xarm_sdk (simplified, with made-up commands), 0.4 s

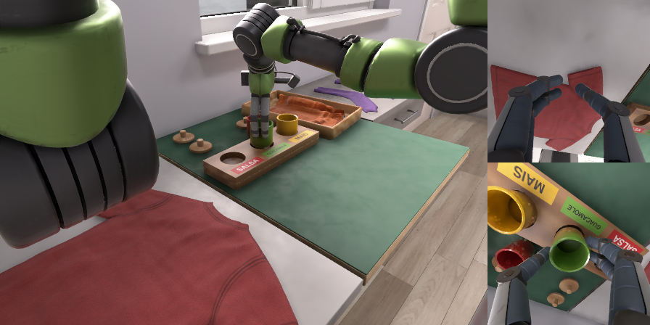R 452 -230 869, 0 0 -100, -67 74 0, 48, tips 0 -32 145, 12 32 147, -12 32 147. L 517 180 921, 0 0 -100, 28 -96 0, 19, tips 0 19 145, 12 -17 146, -12 -17 147. Base. Camera -63 250 1173, 67 -55 -50, -65 -76 -3
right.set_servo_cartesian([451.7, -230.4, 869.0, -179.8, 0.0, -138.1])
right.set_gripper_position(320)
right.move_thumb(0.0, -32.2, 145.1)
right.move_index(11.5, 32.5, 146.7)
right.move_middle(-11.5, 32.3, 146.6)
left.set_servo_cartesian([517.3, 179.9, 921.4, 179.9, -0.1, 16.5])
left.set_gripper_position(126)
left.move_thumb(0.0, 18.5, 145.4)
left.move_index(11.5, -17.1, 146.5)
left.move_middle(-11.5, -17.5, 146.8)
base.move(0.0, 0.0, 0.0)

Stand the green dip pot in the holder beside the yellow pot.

right.set_servo_cartesian([451.3, -230.0, 851.4, -179.8, 0.1, -138.1])
right.set_gripper_position(220)
right.move_thumb(0.0, -19.6, 142.6)
right.move_index(11.5, 20.8, 144.6)
right.move_middle(-11.5, 22.5, 145.2)
left.set_servo_cartesian([517.3, 179.9, 921.5, 179.9, -0.1, 16.5])
left.move_thumb(0.0, 18.8, 145.4)
left.move_index(11.5, -16.8, 146.4)
left.move_middle(-11.5, -18.1, 146.7)
base.move(0.0, -0.1, 0.0)
